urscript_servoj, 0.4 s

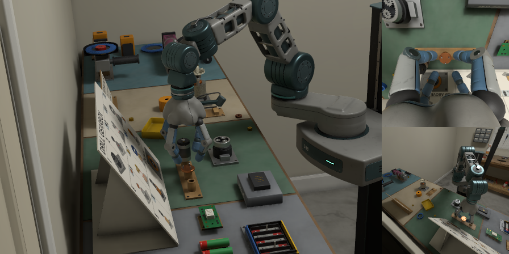R joints 59 -75 25 87 0 68 -10, 554 -29 86, 0 0 -100, 90 44 0, 56, tips 0 -38 157, 38 0 158, 0 37 158, -38 0 158. Torso joints 591. Base. Camera 1201 1320 838, -40 -82 -41, -88 46 -6
servoj([1.0313, -1.3024, 0.4440, 1.5107, 0.0005, 1.1858, -0.1813])
rq_move(166)
set_thumb([0.000, -0.038, 0.157])
set_index([0.038, 0.000, 0.158])
set_middle([0.000, 0.037, 0.158])
set_ring([-0.038, 0.000, 0.158])
set_torso([0.591])
set_base([0.000, 0.000, 0.0000])

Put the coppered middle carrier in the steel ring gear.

servoj([1.0446, -1.3168, 0.4947, 1.5670, 0.0002, 1.0781, -0.1795])
rq_move(165)
